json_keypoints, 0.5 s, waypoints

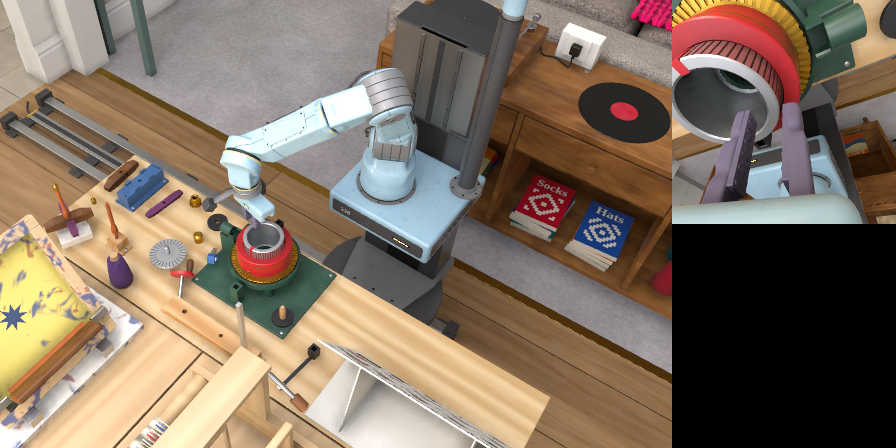R 480 -128 172, 2 2 -100, -21 -98 -3, 22. Base. Camera 1235 607 1423, -53 -35 -77, -58 81 4
{"arm": {"points": [478.4, -131.1, 291.6, 484.7, -107.7, 172.2, 475.8, -149.0, 171.2]}, "base": [0.0, 0.0, 0.000]}

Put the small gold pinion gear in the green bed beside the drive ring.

{"arm": {"points": [392.6, -222.4, 269.4, 445.7, -199.3, 159.9, 433.0, -259.7, 158.4]}, "base": [0.0, -0.1, 0.000]}
